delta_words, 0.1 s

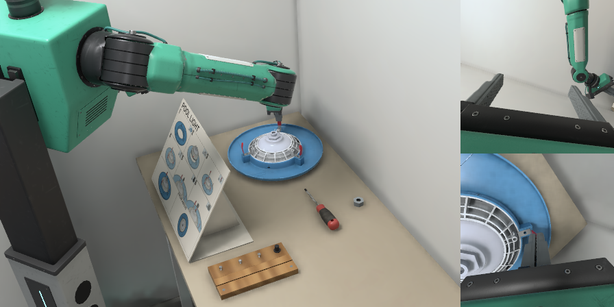R 49 1123 1776, 7 96 29, 20 -29 93, 1. L -298 796 1609, 95 -27 14, 27 96 2, 110. Base. Camera 1202, -6 58 81, 99 10 0

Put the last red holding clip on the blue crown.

R left 1 down 2 near 2 tipaway 0 open 21 L right 0 B500500500
